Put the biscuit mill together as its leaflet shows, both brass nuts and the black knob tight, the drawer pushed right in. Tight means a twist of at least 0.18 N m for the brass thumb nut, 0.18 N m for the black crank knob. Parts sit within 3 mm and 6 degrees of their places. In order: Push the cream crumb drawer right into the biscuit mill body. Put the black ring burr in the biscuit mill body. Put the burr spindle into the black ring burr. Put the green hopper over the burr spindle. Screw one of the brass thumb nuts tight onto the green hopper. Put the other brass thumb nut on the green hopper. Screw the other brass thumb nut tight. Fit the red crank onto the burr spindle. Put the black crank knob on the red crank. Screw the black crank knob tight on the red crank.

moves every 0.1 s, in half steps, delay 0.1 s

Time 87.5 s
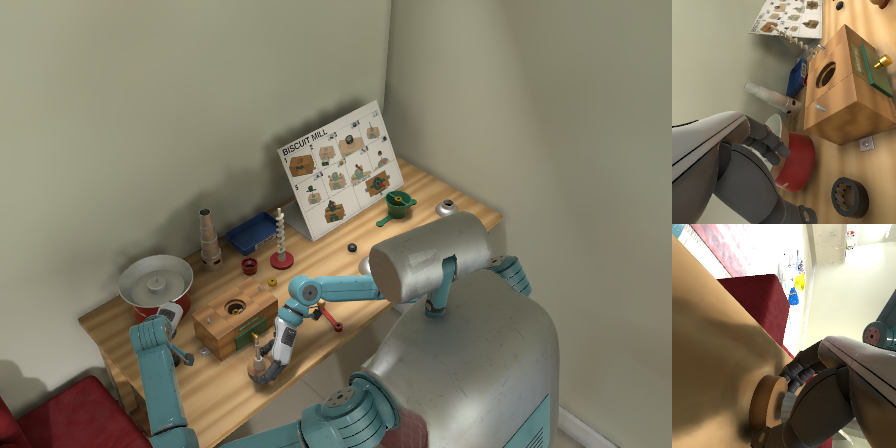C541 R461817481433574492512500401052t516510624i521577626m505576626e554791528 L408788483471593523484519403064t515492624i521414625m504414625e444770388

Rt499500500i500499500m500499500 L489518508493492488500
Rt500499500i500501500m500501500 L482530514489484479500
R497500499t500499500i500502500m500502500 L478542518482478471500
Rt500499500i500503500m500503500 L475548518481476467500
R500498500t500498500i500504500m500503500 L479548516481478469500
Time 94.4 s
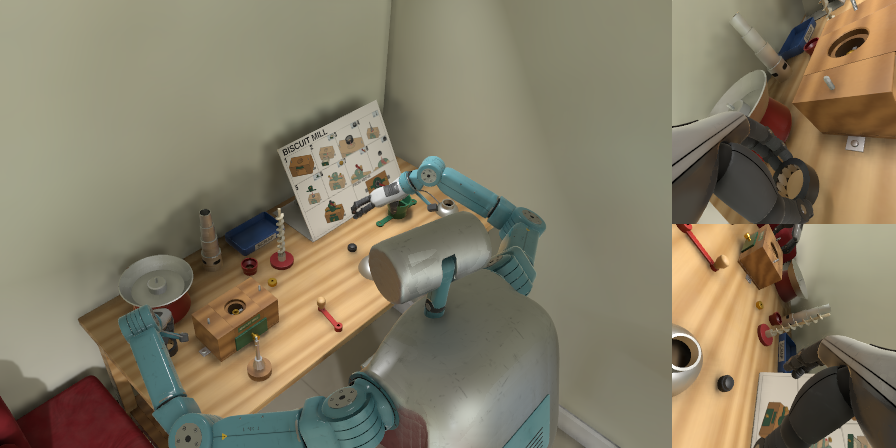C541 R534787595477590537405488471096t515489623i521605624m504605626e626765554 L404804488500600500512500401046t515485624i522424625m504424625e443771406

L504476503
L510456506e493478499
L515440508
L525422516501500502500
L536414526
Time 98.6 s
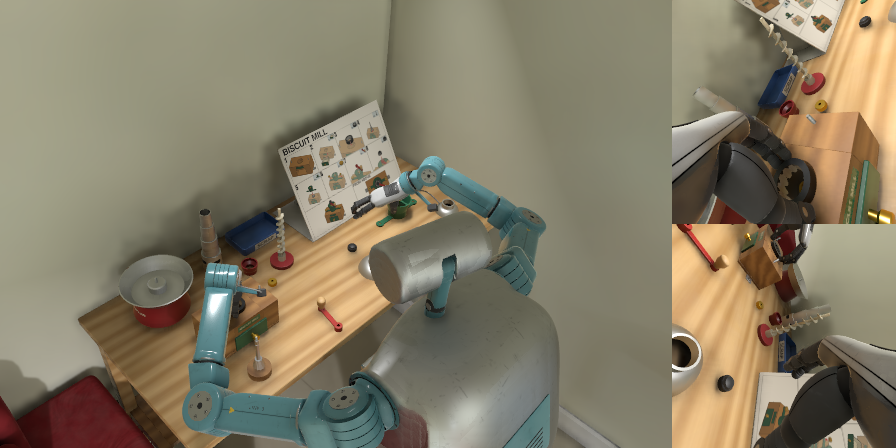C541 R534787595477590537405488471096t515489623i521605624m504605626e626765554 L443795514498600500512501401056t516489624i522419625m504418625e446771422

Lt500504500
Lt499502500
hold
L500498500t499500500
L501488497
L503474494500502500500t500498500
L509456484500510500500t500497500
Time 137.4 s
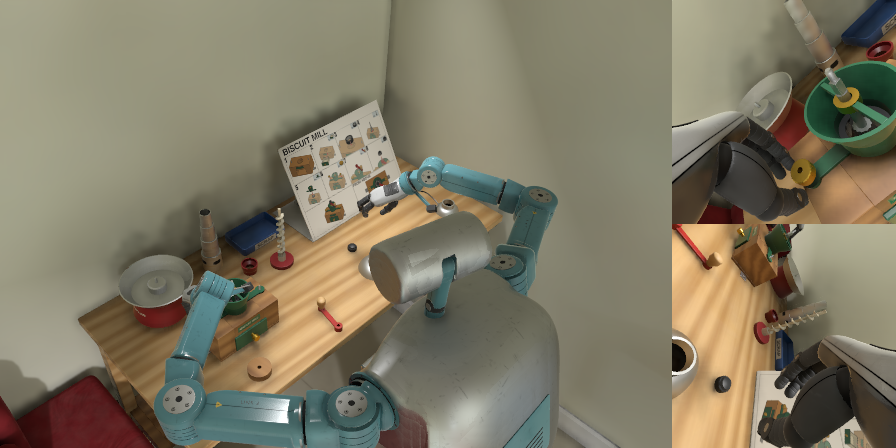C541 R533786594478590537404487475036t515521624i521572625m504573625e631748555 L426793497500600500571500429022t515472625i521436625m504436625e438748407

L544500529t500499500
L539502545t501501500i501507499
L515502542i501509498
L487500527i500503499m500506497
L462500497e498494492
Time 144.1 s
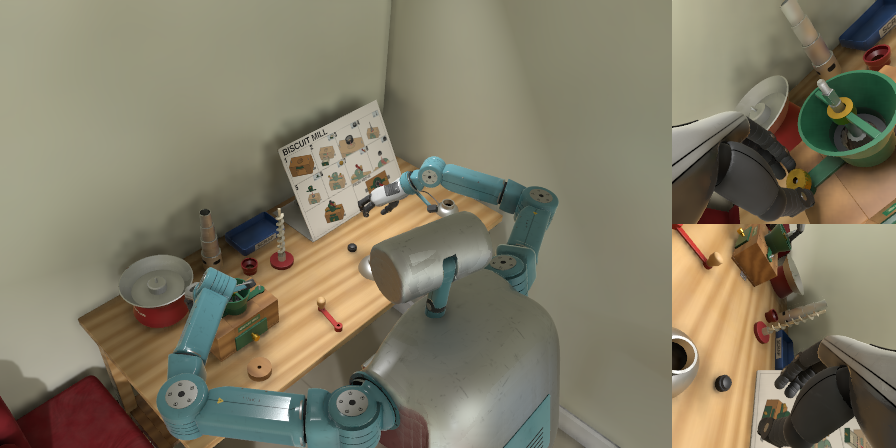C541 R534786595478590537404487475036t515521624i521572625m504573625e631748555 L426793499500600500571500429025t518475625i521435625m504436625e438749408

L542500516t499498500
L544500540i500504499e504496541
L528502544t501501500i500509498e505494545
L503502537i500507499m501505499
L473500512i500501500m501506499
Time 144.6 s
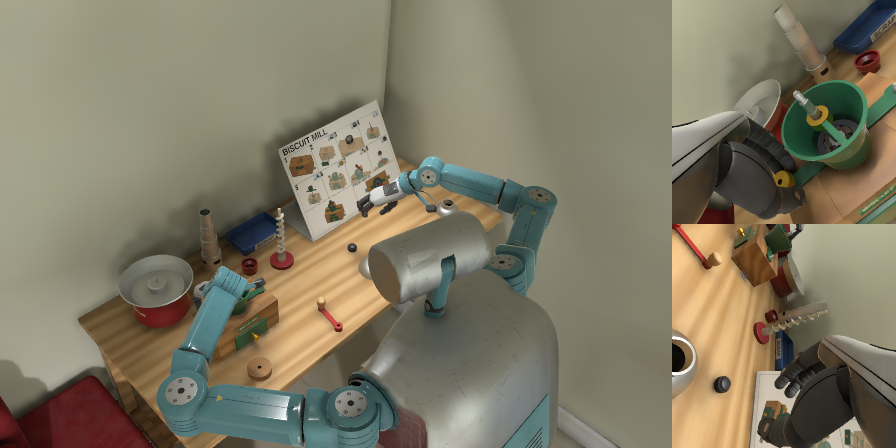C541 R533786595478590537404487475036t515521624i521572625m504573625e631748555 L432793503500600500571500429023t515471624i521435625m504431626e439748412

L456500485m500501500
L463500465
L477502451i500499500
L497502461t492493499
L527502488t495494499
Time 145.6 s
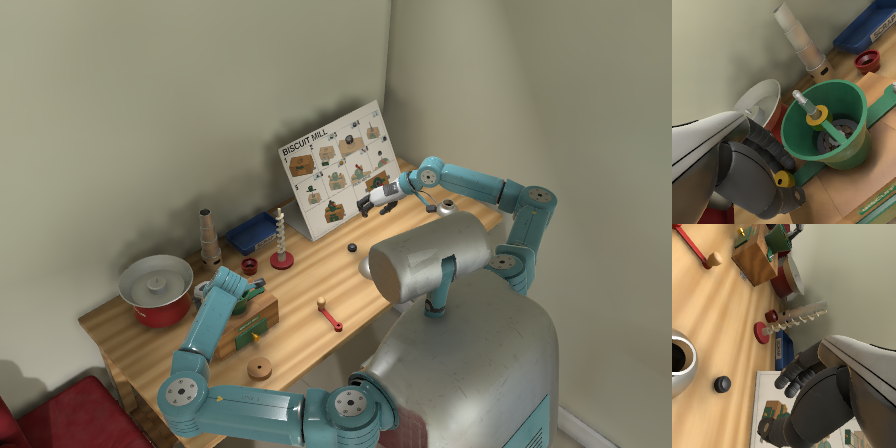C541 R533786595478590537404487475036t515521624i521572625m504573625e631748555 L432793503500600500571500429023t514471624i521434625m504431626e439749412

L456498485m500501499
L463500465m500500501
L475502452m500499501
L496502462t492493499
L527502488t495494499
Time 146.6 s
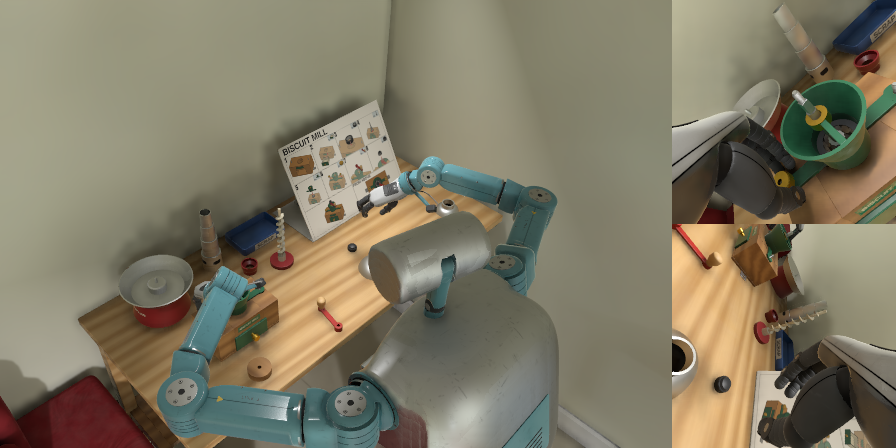C541 R533786595478590537404487475036t515521624i521572625m504573625e631748555 L433793503500600500571500429023t515471624i521435625m504431627e439749412

L458500484m500501499
L463500463i500499500
L475500452
L495502464t492494499
L524502494t495494499
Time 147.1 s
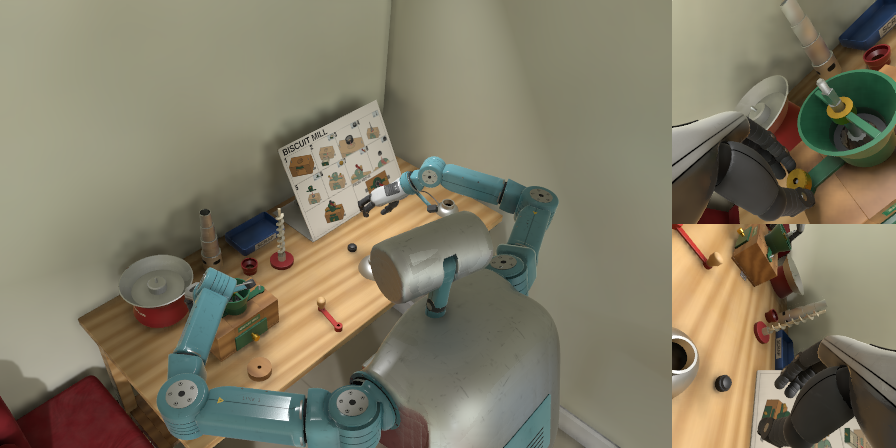C541 R533786594478590537404487475036t515521624i521572625m504573625e631748555 L426793498500600500571500429023t517474625i521436625m504435625e438749406

L531500515t499498500
L518500522
L504500516t501501500i500505499
L499500507i500504499
Li500503500m500500501
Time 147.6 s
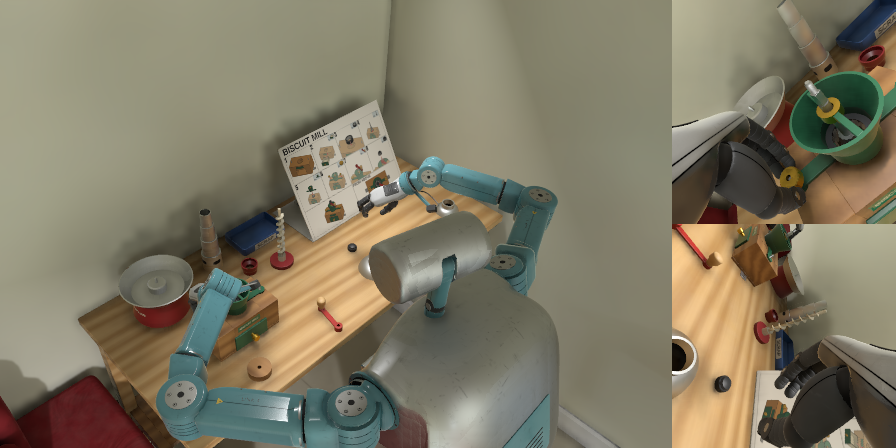C541 R533786595478590537404487475036t515521624i521572625m504573625e631748555 L429793500500600499571500429022t514471624i521434625m504435625e439749410

Lt501499500i500501500
hold
L501500502t501498500
L504500512
L503500519
L486500507m500500499
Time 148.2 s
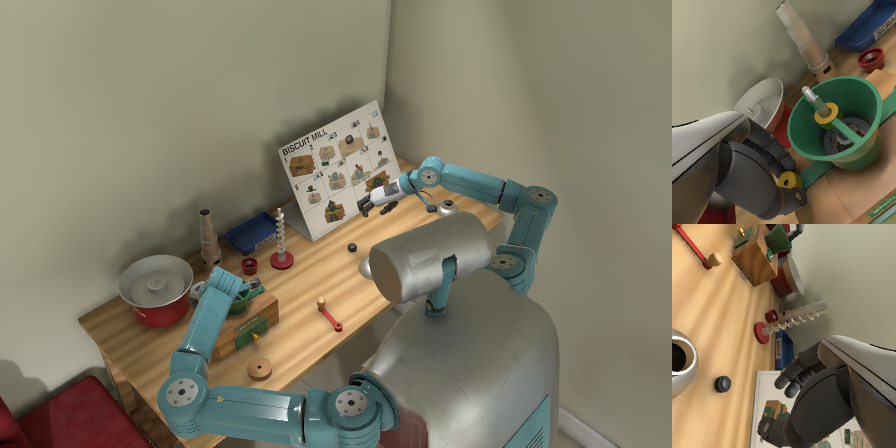C541 R533786594478590537404487475036t515521624i521572625m504573625e631748555 L430793502500600500570500429023t515473625i521436625m504435626e439749411

L467500488t500497499
L472500468t499495499e496494466
L485502458t494492498
L511502474t493490498
L538500500t498497499
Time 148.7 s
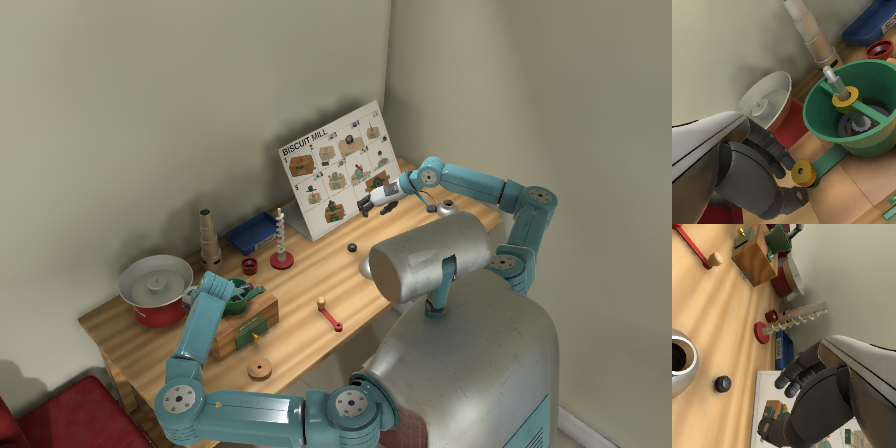C541 R533786594478590537404487475036t515521624i521572625m504573625e631748555 L426793497500600500571500429021t516471624i521436625m504435625e438748407

L544500529t500501500i500501500
L539502545
L515502542i501509499
L489500526t500501501i500503500m501507499
L462500497
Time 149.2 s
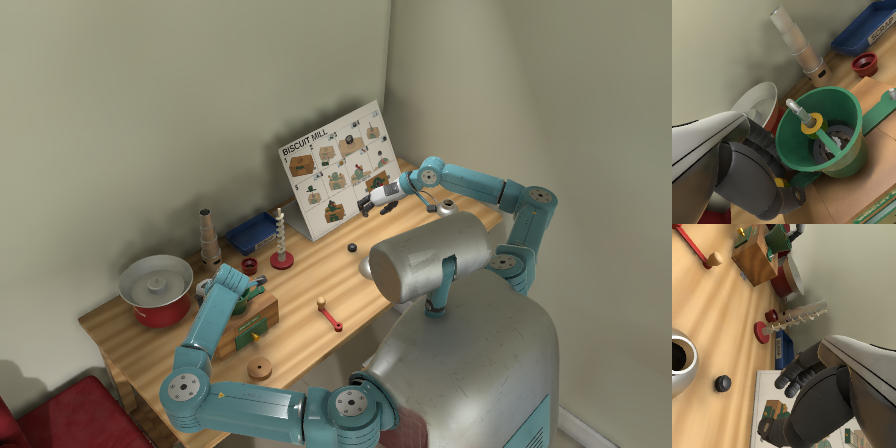C541 R534786595478590537404487475036t515521624i521572625m504573625e631748555 L432793504500600499571500429021t515470624i521436626m504434625e439749413

L456500473i500499500m500501500
L469500458e495494455
L484502452m500499500
L509502470t491494498
L536500499
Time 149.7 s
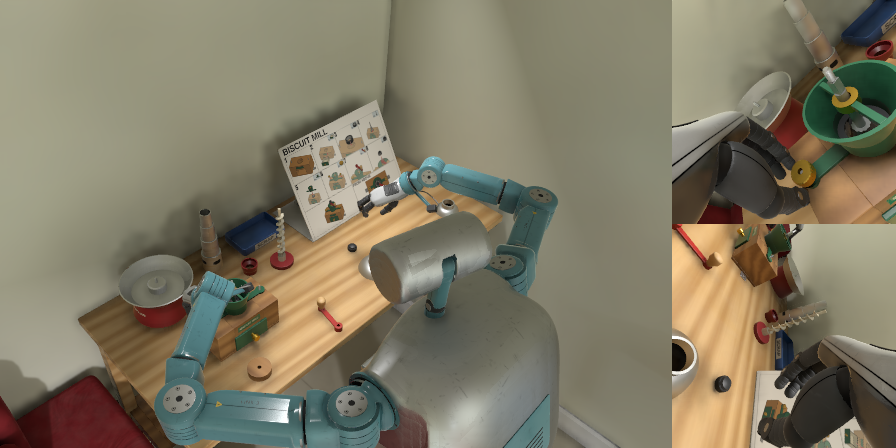C541 R533786594478590537404487475036t515521624i521572625m504573625e631748555 L427793497500600500571500429022t515472625i521434626m504435625e438749406

L538500525t499499499
L528502535t501500500i500507498
L507502521i500509498
L490500503500498500500t501504501i500501499m501500499
L486500494500480500500t500505500i500496500
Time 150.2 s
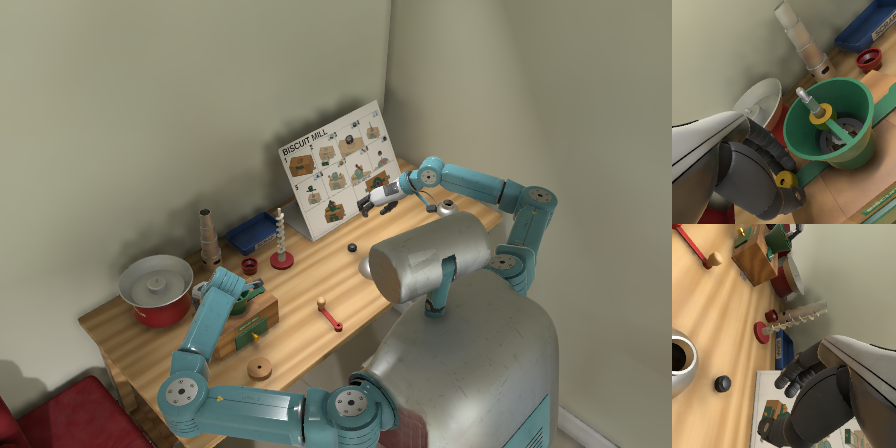C541 R533786595478590537404487475036t515521624i521572625m504573625e631748555 L430793501500600500571500430022t515471624i521436625m504433626e439749411

L490500494500460500500i500495500m500498499
L499500498500450500500
L499500498500450500500t500497500i500502500m500503500e505494536
L500500500501468502500t500495500m500504500
Li500504500m500504500
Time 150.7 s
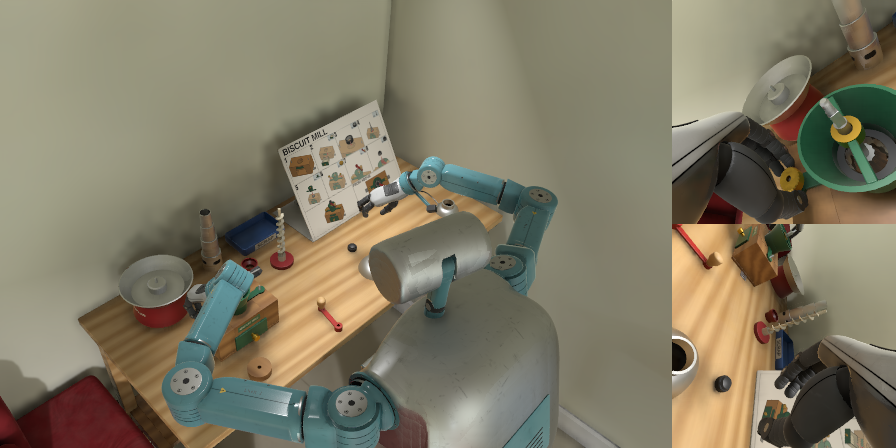C541 R533786595478590537404487475036t515521624i521572625m504573625e631748555 L429793500500600500591500459027t515474624i521433625m504433625e440749416

Lt500496500i500504500m500505500
Lt500501500i500504500
Li500499500m500504500
Lt501494498i500502499m500501499
Lt502483495i499508497m500503498
Lt502476492i499514495m500506497
Lt502482495i499511497m500505498
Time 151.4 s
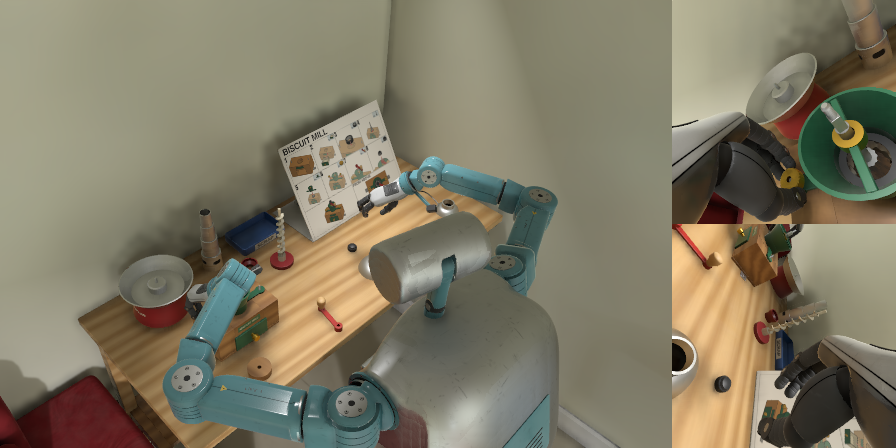C541 R533786595478590537404487475036t515521624i521572625m504573625e631749555 L429793500500600500592500460018t515470624i521436625m504437625e440748418

L497498499500502500500
L497498499500516500500
L497500499500530500500t502482495i499511497m501506498
L497500499500536500500t502479493i500513496
L500500500500538500500t501477492i500515495m500506498
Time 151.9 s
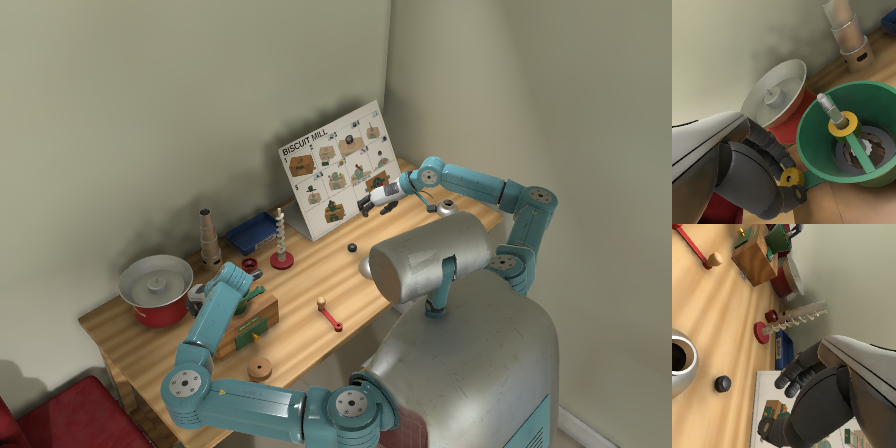C541 R533786595478590537404487475036t515521624i521572625m504573625e631749555 L429793500500600500585500448018t517470624i521436625m504438625e439749415

L500500500500538500500t500476491m500506497
L498500501500538500500t498476491
L498500501500538500500
L498500501500536500500
L498500501502534499500e500494482
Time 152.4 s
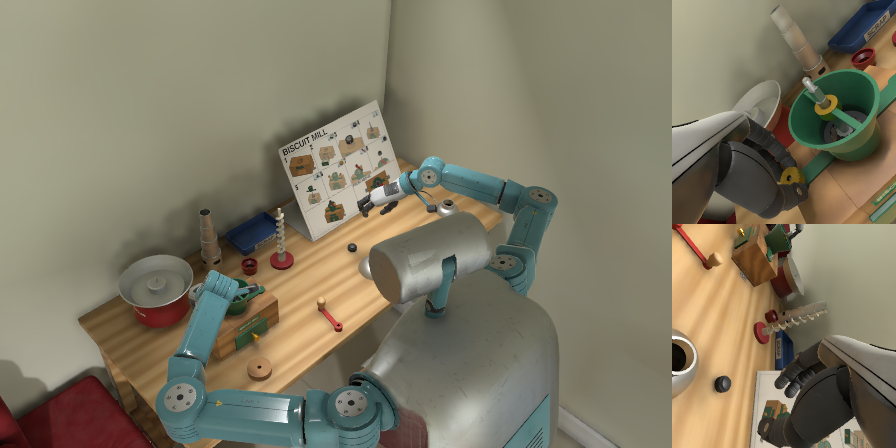C541 R533786594478590537404487475036t515521624i521572625m504573625e631749555 L429793500499600500563500423016t519469624i522437625m504439624e439749408

L498498501502534499500
L499498503500532500500t495477491m501505498
L499500503500526500500t496483494i499512496m501504499
L501500502500516500500t498494499i500504499m500501500
Lt500501500i500499500m500499500
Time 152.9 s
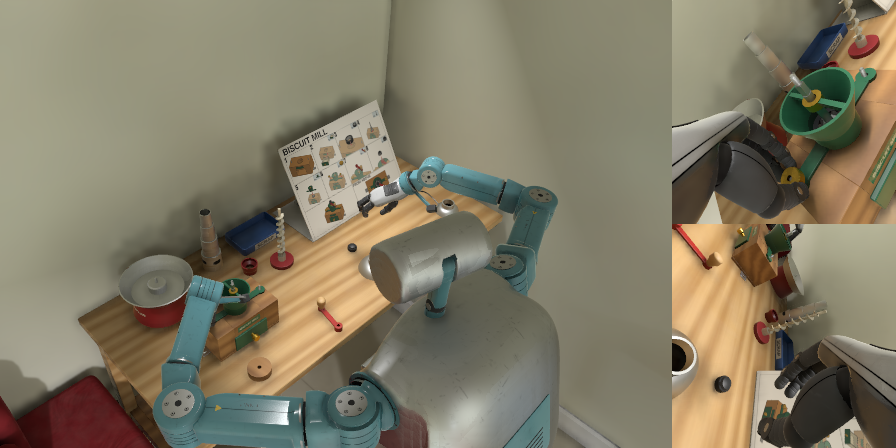C541 R533786595478590537404487475036t515521624i521572625m504573625e631748555 L429793500500600500542500409016t520469624i522437625m504440624e438749405

L501500502t499501500i500499500m500498500
Lt499501500i500498500m500498500
Lt499502500i500498500m500498500
Lt499503500i500496500m500496500
Lt499503500i500498500
Lt499502500m500497500
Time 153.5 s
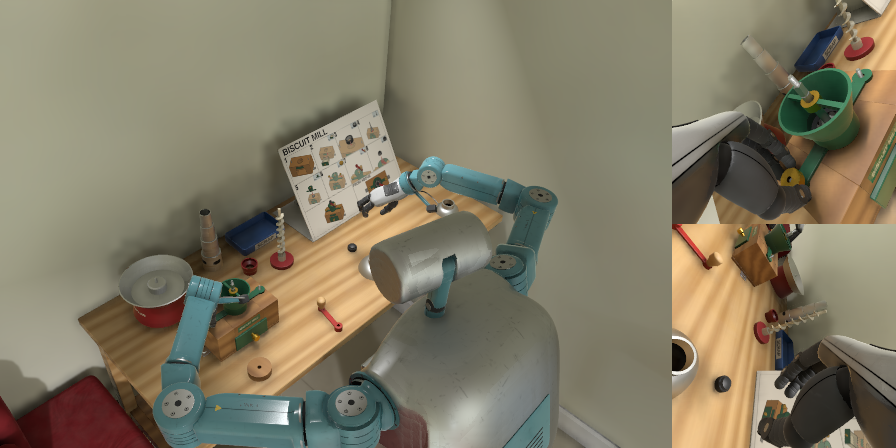C541 R533786595478590537404487475036t515521624i521572625m504573625e631748555 L429793500500600500540500408024t520473624i522433625m504436625e438749405

Lt497501500i500499500m500498500
L500500500500496500500t496501500i499499500m500498500
L500500500500476500500
L500500500500452500500t498501500m500498501
L500500500500432500500
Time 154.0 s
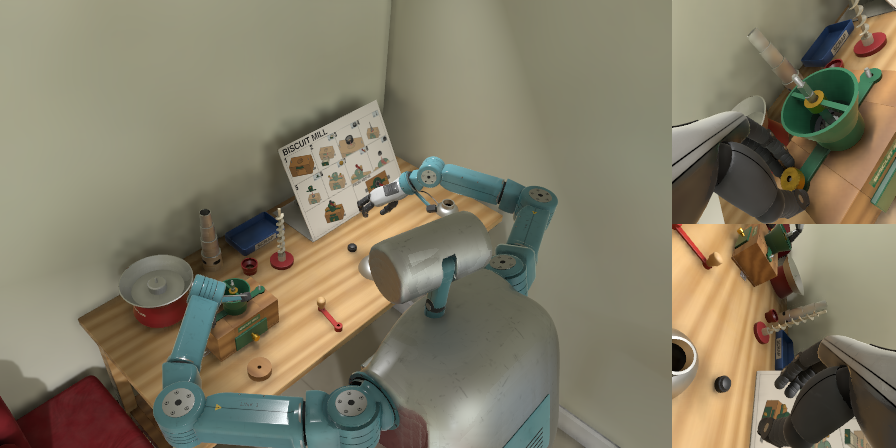C541 R533786595478590537404487475036t515521624i521572625m504573625e631748555 L429793500500600500555500417029t516475624i521431625m504431625e438749407

L500500500500422500500
L501500502500426500500t499500500e505494552
L501500502500438500500t499497500i500502500m500503500
L500500500498462501500t499495500i500504500m500505500
Li500504500m500506500
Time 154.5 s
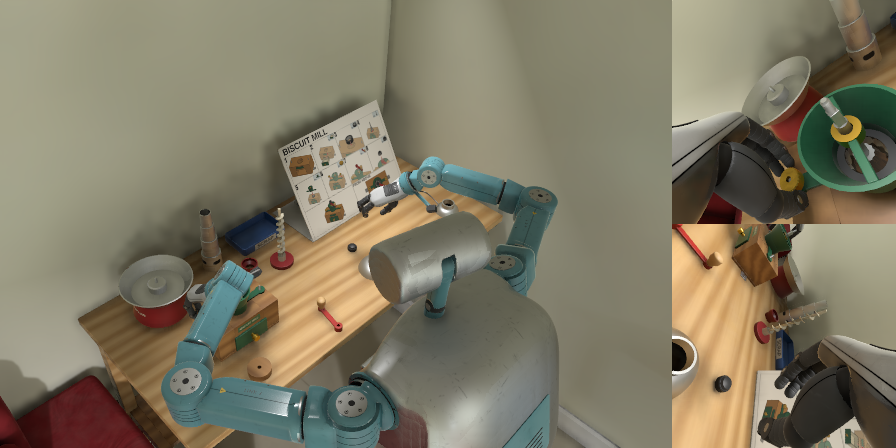C541 R533786595478590537404487475036t515521624i521572625m504573625e631749555 L429793500500600500591500458028t515474624i521432625m504432626e440748416

Lt500496500i500505500m500506500
L500500500t500501500i500505500m500506500
Li501500500m500506500
Lt500495499i500503499m501502499
Lt501483495i499508497m501503497
Lt502479494i499512496m501505497
hold
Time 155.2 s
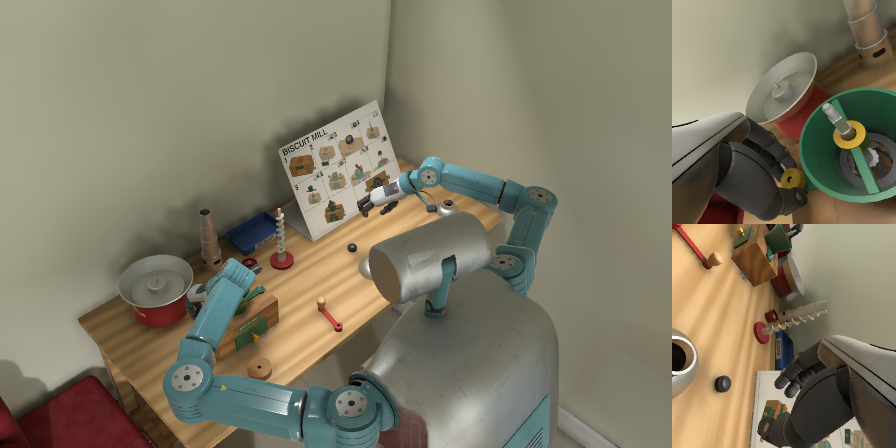C541 R533786595478590537404487475036t515521624i521572625m504573625e631749555 L429793500500600500592500460018t516470624i521437625m504438625e440748418

L500500500500502500500t501482495m500507498
L500500500500516500500i499512496m500507497
L500500500500530500500t501481494
L500500500502536499500t501480493i499513496
L500500500502538499500t500477492i500515495m501507497
L500500500500540500500t499475491i500517494m501508497
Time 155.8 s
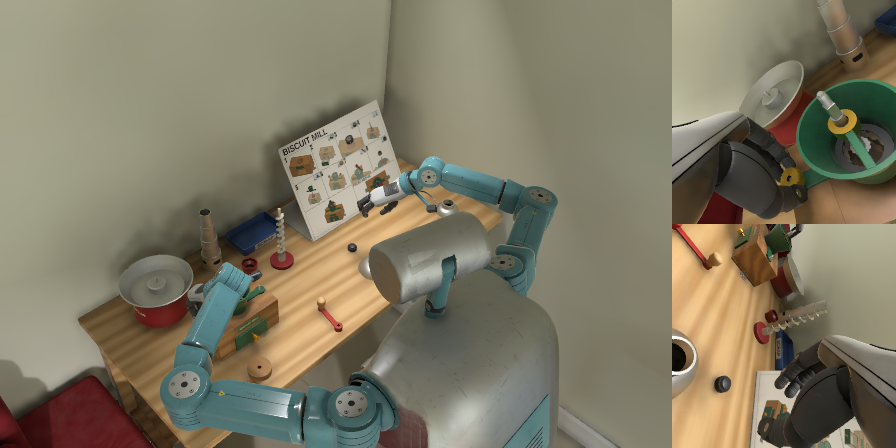C541 R533786595478590537404487475036t515521624i521572625m504573625e631749555 L429793500500600500584500445017t518470624i521437625m504440625e439749414

L501500502500540500500m501507497e498494474
L501500502500536500500t496476491
L501498502500532500500
L501498502500522500500
Lt494476491i498516494
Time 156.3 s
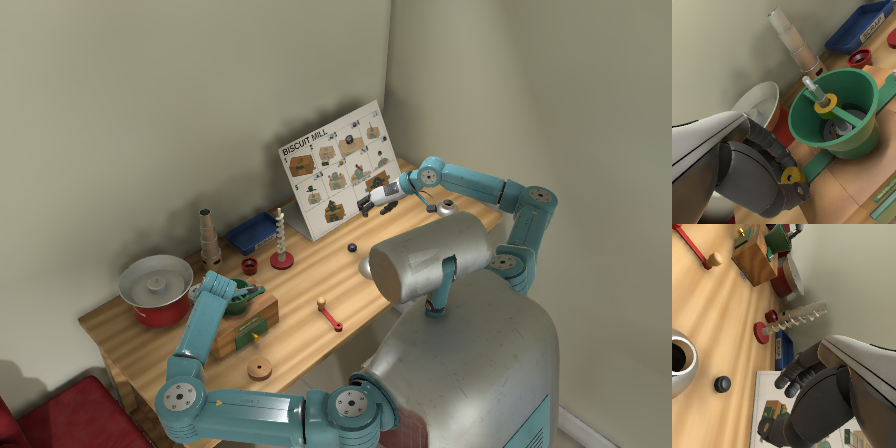C541 R533786595478590537404487475036t515521624i521572625m504573625e631748555 L429793500500600500560500420016t520470624i522438625m504440625e438748407

hold
hold
L498500501500508500500
L498500501500514500500
L500500500500516500500
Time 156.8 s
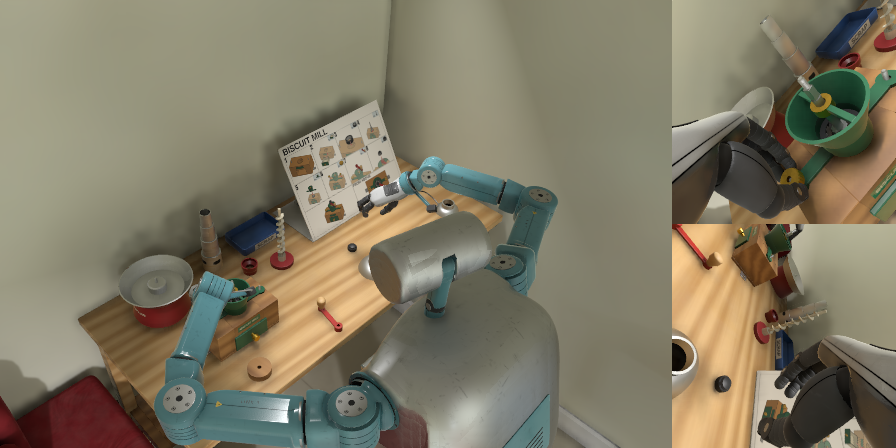C541 R533786595478590537404487475036t515521624i521572625m504573625e631748555 L429793500500600500555500417016t519470624i521437625m504440625e438748407

L500500500500516500500t494476491
L500500500500514500500
L500500500500512500500
hold
Lt493476491
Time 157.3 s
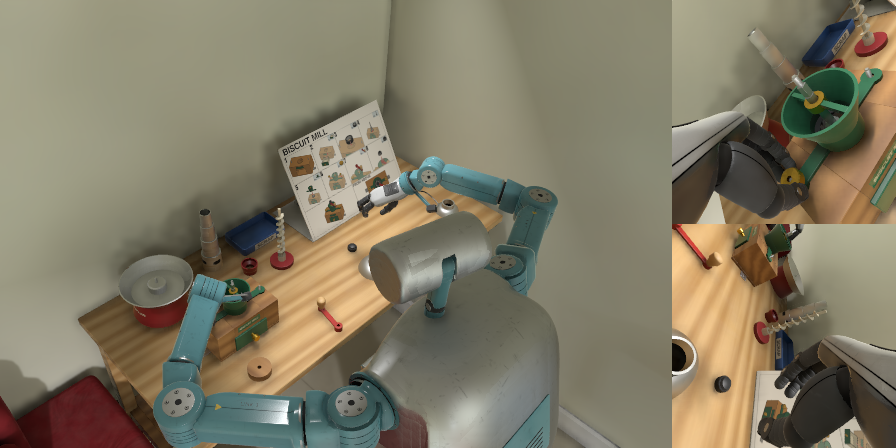C541 R533786595478590537404487475036t515521624i521572625m504573625e631748555 L429793500499600500546500411016t519470624i521437625m504440625e438749406

hold
hold
L500500500500506500500t492476491
L500500500500510500500
L500500500500510500500
L500500500500510500500
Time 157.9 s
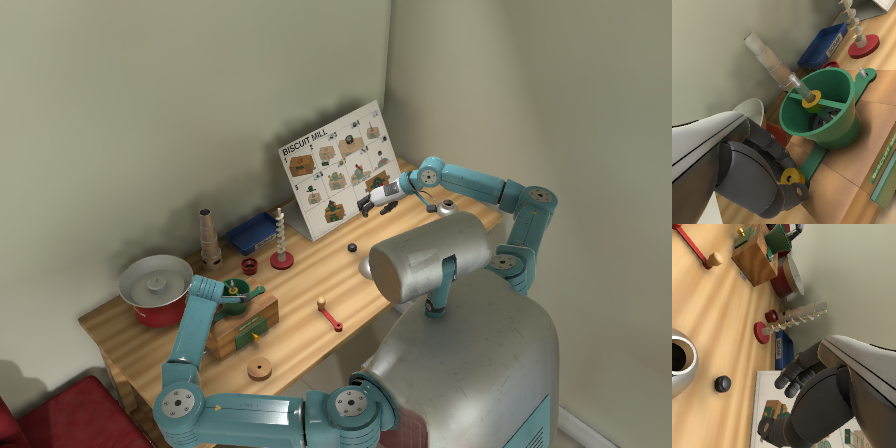C541 R533786595478590537404487475036t515521624i521572625m504573625e631748555 L429793500499600500542500409016t518470624i521437625m504440625e438749405

L500500500500510500500t491476490
L500500500500510500500
hold
hold
hold
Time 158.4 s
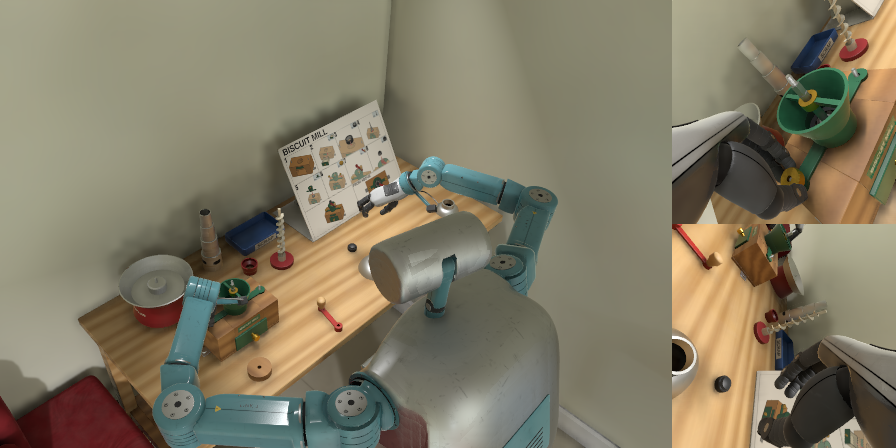C541 R533786595478590537404487475036t515521624i521572625m504573625e631748555 L429793500499600500537500407017t517470624i521437625m504440625e438749405

L500500500500504500500
Lt491476490
L500500500499506498500
hold
hold
hold
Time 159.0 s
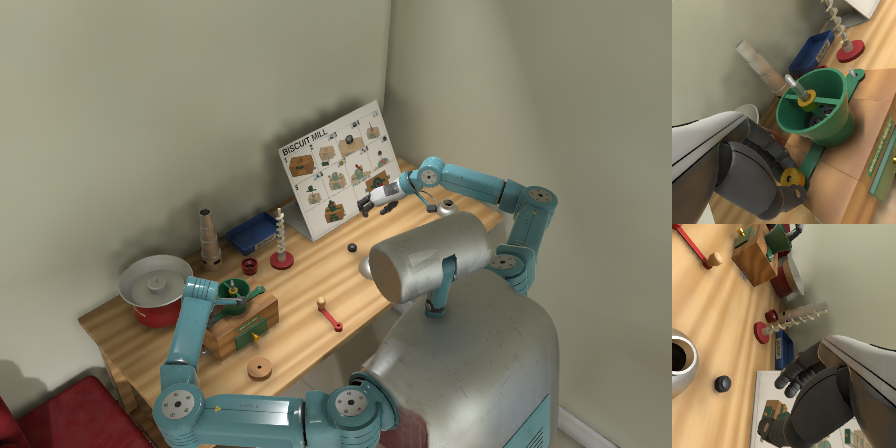C541 R533786595478590537404487475036t515521624i521572625m504573625e631748555 L429793500500600500535500406017t516470624i521437625m504440625e438749405

hold
Lt495488496i500508497m500504498
Lt501500500i500501500m500501500
Lt500501500i500499500m500499500
Lt499501500i500499500m500498500
Lt498502500i500498500m500497500
Lt499502500i500498500m500497500
Lt499504500i500495500m501493500
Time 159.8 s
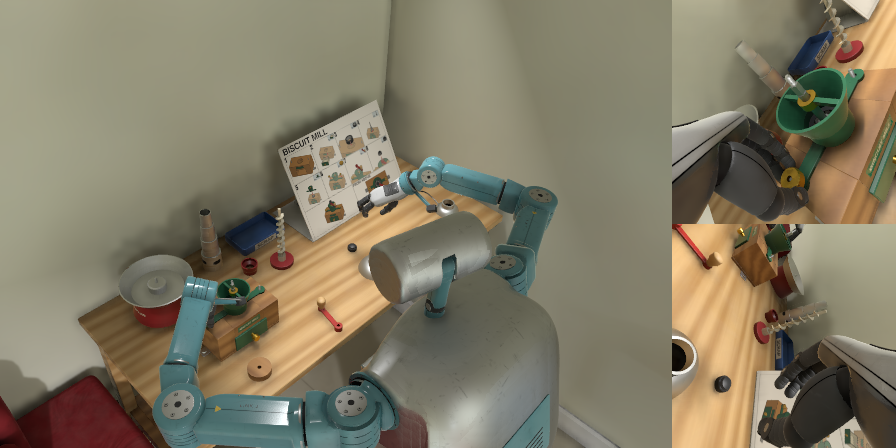C541 R533786595478590537404487475036t515521624i521572625m504573625e631748555 L429793500500600500534499406023t517473624i521434625m503437625e438749405

Lt499503500i500497500m501493500
Lt499502500m500496500
Lt499500500m500499500
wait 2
R511500503 L500490500t500502500i500498500m500498500
R527502508499500498500 L500478500
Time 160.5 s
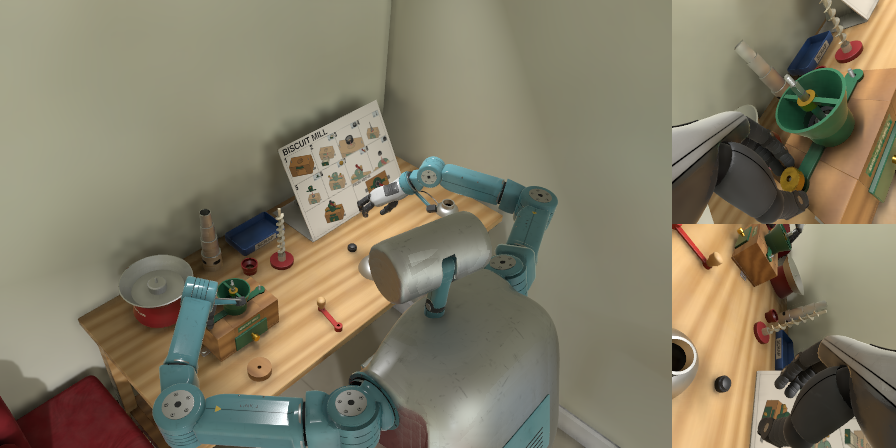C541 R534786595478590537404487475036t515521624i521572625m504573625e631748555 L429793500500600499534499406030t515476624i521431625m504431625e438749405

R550504514496502497500 L498460501501500502500
R572504521495502496500 L498446501504502503500
R594508528492504493500 L491424500508504507500e499468494
R610514533488506490500 L481406499513506516500t500502500i500498500m500498500e500464482
R616518536485508488500 L469398496521512527500e500470470
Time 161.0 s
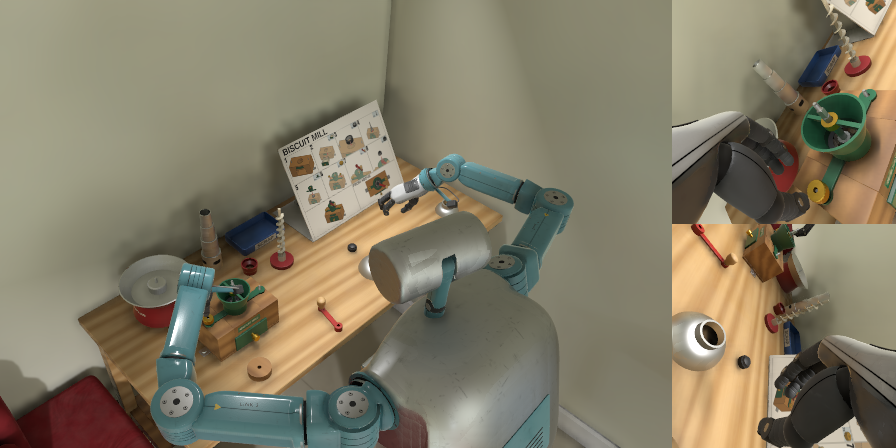C541 R552787599483593533403490478036t515521624i521572625m504573625e639746551 L427778500496600504532505405034t515478624i521429625m504429625e438744404

R618522535482508487500 L456400494527516533500i500499500m500499500e502482461
R616528536477506487500 L449412493528514535500e502490465
R614532537473506487500 L450428495526512532500e502496470
R612540536473506487500 L461452498518510522500e501498481
R606544534475506486500 L470472500509506513500
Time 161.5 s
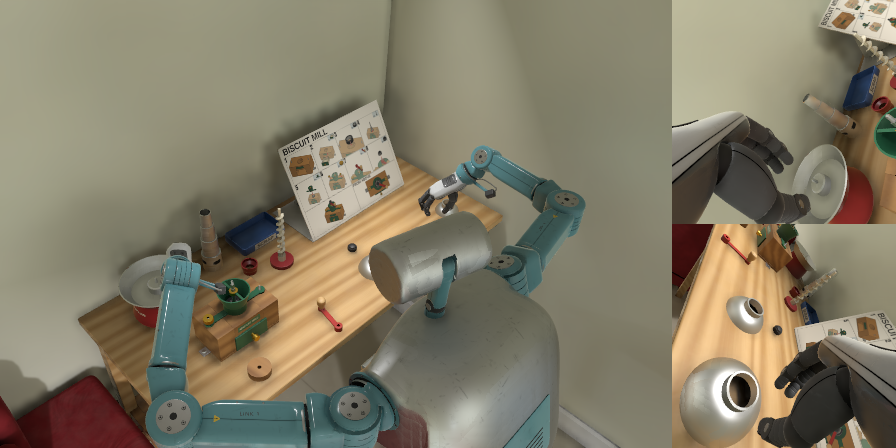C541 R583794608494599515401496485036t515521624i521572625m504573625e645744547 L415755500471592528515533407037t515479624i521427625m504427625e438740396

R592542528479504491500 L484488499
R576538523485504492500
R552530518491502496500
R532520510
R514510506499500498500
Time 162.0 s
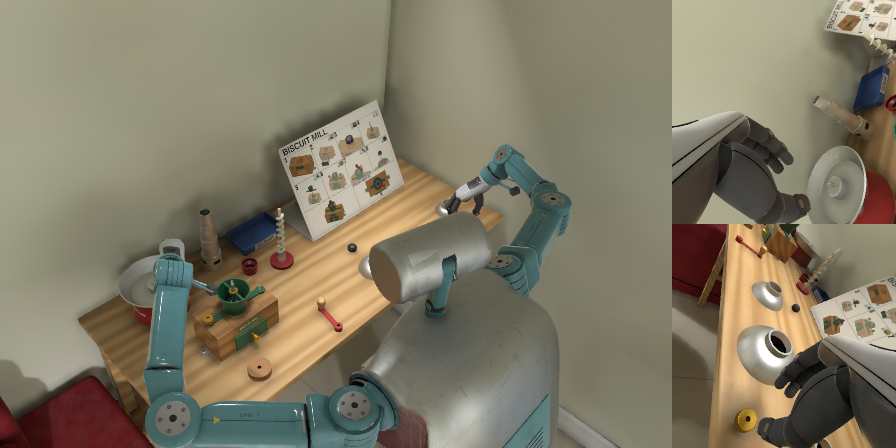C541 R604804613499600500401499488036t515521624i521572625m504573625e639748551 L412753500468590531512536408037t515479624i521427625m504427625e438740395

hold
R500500500
hold
hold
R499508498
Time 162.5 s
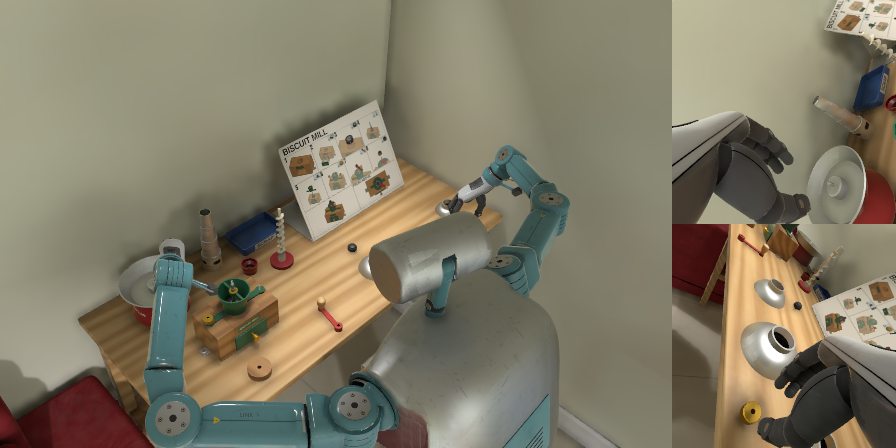C541 R605805613500600500401500488036t515521624i521572625m504573625e638748551 L412753500468590531512536407037t515479624i521427625m504427625e438740395

R500516496
R501530493
R500542491
R501546493
R500542496
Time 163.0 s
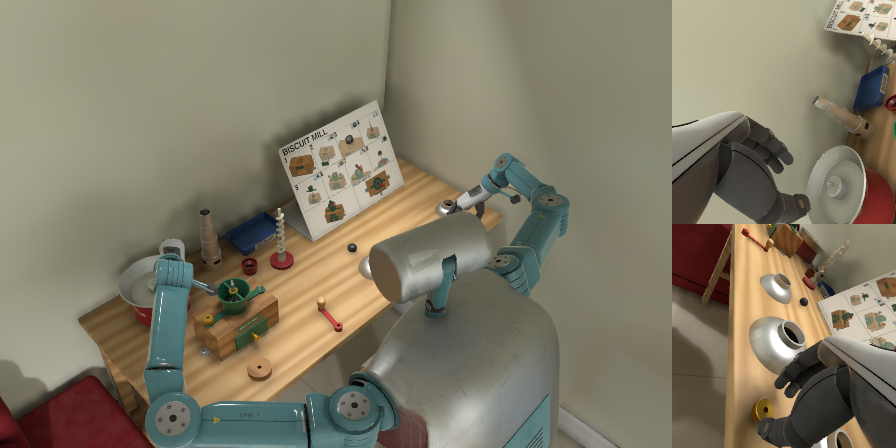C541 R605812612500600500401500488036t515521624i521572625m504573625e639749551 L412753500468590531512536407037t515479624i521427625m504427625e438740395

R501528497
R499516498
R500508500501500497500
hold
R500500500500500500500
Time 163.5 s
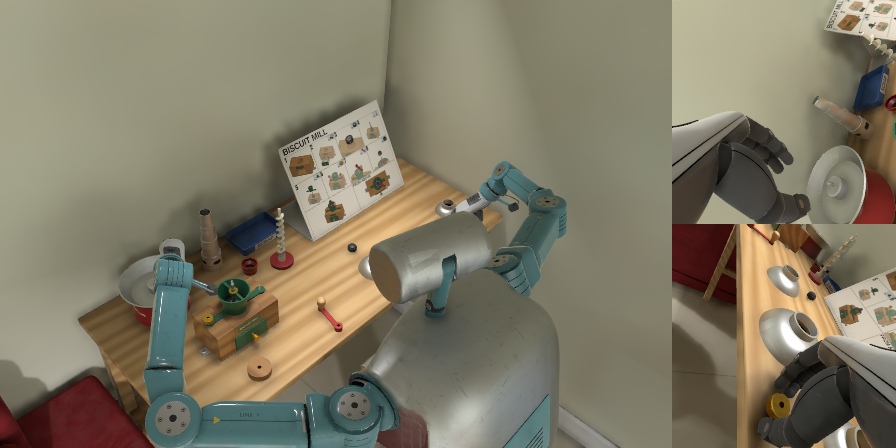C541 R605817611501600500401501488036t515521624i521572625m504573625e638751551 L412753500468590531512536407037t515479624i521427625m504427625e438740395

Rt500502500i500497500m500498500
Rt500504500i500495500m500496500
Rm500496500
Rt500504500i500495500m500496500
Rt500503500i500495500m500496500
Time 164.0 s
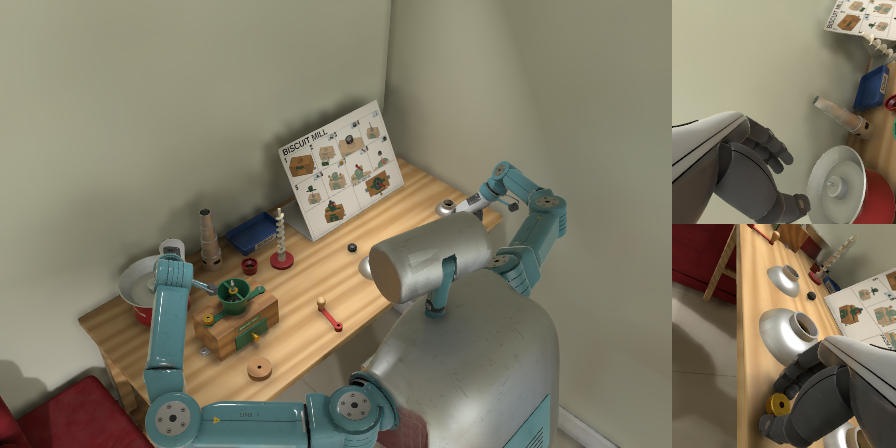C541 R605817611501600500401501488027t516525624i521567625m504568625e638751551 L412753500468590531512536407037t515479624i521427625m504427625e438740395

Rt500503500i500495500m500496500
Rt499503500i500495500m500496500
Rt499504500i500495500m500496500
Rt500499500i500499500m500496500
Rt500501500i500498499m501500500
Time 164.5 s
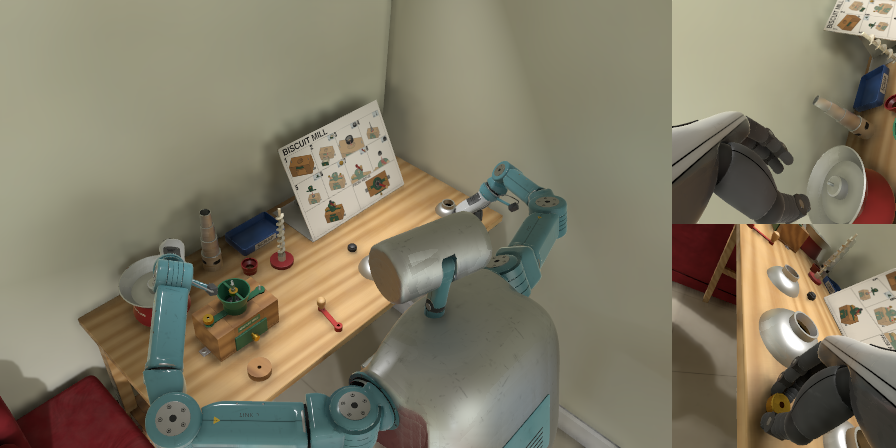C541 R605817611500600500401501488020t515527625i521562626m504563625e638751551 L412753500468590531512536407037t515479624i521427625m504427625e438740395

Rt501506499i500496499m500500499
Rt501511497i500494498m500499499
R500498500t501511497i499494498m500497499
R500492500t500508498
R500482500
